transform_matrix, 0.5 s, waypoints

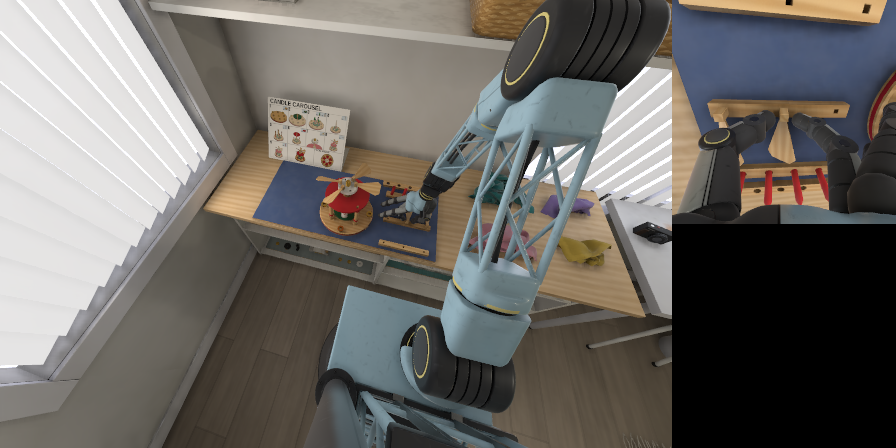R 597 48 56, 0 9 -100, 0 100 9, 22, tips 0 -24 176, 30 125 157, 0 21 178, -30 124 157. Base. Camera 5 221 899, 49 13 -86, 26 -96 0
matrix: -1.000 -0.003 0.004 0.597 -0.003 0.996 0.089 0.048 -0.004 0.089 -0.996 0.056; gripper: 0.022; thumb: 0.000 -0.024 0.176; index: 0.030 0.125 0.157; middle: 0.000 0.021 0.178; ring: -0.030 0.124 0.157
base: 0.000 0.000 0.000

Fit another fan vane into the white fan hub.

matrix: -1.000 -0.002 -0.005 0.597 -0.003 0.996 0.086 0.048 0.005 0.086 -0.996 0.055; gripper: 0.000; thumb: 0.000 -0.015 0.176; middle: 0.000 0.011 0.178
